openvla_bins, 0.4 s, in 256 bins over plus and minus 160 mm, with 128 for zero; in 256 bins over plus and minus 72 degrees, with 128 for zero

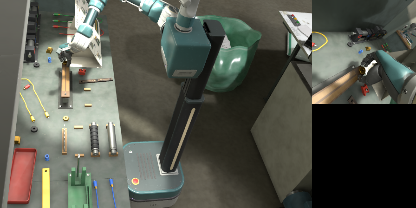R -465 -217 1893, -17 67 72, -65 -63 43, 33, tips 15 23 125, 23 71 126, 6 71 126, -10 40 66, -22 39 60. Base. Camera 1389, 18 -68 -72

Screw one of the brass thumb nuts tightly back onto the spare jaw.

128 128 130 142 76 72 89 128 128 128 128 128 128 128 128 128 128 128 128 128 128 128 128 128 128
